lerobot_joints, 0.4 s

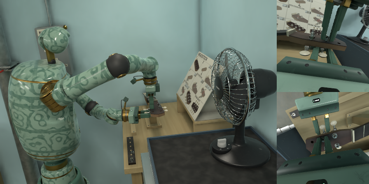R joints 129 30 -124 93 -89 87 -135, 524 -179 217, -1 0 -100, 33 94 0, 12. L joints 43 -7 -72 88 -33 -66 -88, 526 -177 172, 93 -37 2, -37 -93 0, 24. Torso joints 294. Base. Camera 123 -1350 735, 26 91 -33, 95 -30 -9
{"right_j1.pos": 129.0, "right_j2.pos": 30.4, "right_j3.pos": -124.1, "right_j4.pos": 93.1, "right_j5.pos": -89.2, "right_j6.pos": 86.7, "right_j7.pos": -135.0, "right_grip.pos": 11, "left_j1.pos": 43.3, "left_j2.pos": -6.9, "left_j3.pos": -72.2, "left_j4.pos": 88.0, "left_j5.pos": -32.6, "left_j6.pos": -66.4, "left_j7.pos": -87.8, "left_grip.pos": 22, "t1.pos": 294.0, "forward.pos": 0.0, "left.pos": 0.0, "turn_left.pos": 0.0}

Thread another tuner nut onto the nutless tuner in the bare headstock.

{"right_j1.pos": 129.2, "right_j2.pos": 30.0, "right_j3.pos": -124.6, "right_j4.pos": 93.2, "right_j5.pos": -89.0, "right_j6.pos": 86.3, "right_j7.pos": -77.5, "right_grip.pos": 0, "left_j1.pos": 43.4, "left_j2.pos": -6.9, "left_j3.pos": -72.1, "left_j4.pos": 87.9, "left_j5.pos": -32.5, "left_j6.pos": -66.4, "left_j7.pos": -87.9, "left_grip.pos": 0, "t1.pos": 293.8, "forward.pos": -0.1, "left.pos": 0.0, "turn_left.pos": 0.0}
